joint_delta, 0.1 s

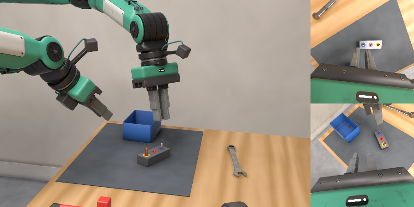R joints 90 36 -106 103 -114 31 27, 651 -33 114, 42 57 -70, 80 -59 0, 22. L joints 92 12 -105 60 96 -63 12, 777 27 102, 21 -15 -97, -59 -81 0, 15. Torso joints 615. Camera 989 -940 424, -22 93 -28, 97 24 3

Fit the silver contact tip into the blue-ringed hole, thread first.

L515523507532500487508500
